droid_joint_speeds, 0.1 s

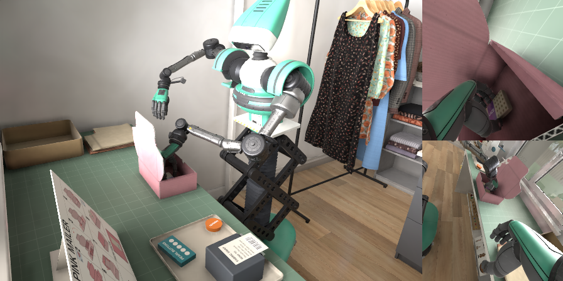R joints 63 113 -75 122 126 -44 -59, 340 -386 900, -1 0 -100, 64 77 0, 51, tips 15 14 125, 21 80 125, 4 80 125, -12 80 122, -27 82 109. L joints 48 11 -66 89 -4 -97 49, 516 30 783, 3 43 -90, -100 1 -2, 42, tips 15 -17 124, 22 -75 126, 4 -74 125, -12 -68 122, -27 -70 110. Torso joints 240. Base. Camera 991 1095 1440, -50 -77 -39, -85 53 3

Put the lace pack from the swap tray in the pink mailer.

[0.00, 0.00, 0.00, 0.00, 0.00, 0.00, 0.00, 0.47, 0.000, 0.000, 0.000, 0.000, 0.000, 0.000, 0.000, 0.000, 0.000, 0.000, 0.000, 0.000, 0.000, 0.000, 0.000, 0.00, 0.00, 0.00, 0.00, 0.00, 0.00, 0.00, 0.71, -0.010, 0.082, 0.025, 0.005, -0.053, 0.015, -0.004, -0.028, 0.007, 0.000, 0.000, 0.000, 0.000, 0.000, 0.000, 0.000, 0.000, 0.000, 0.00]
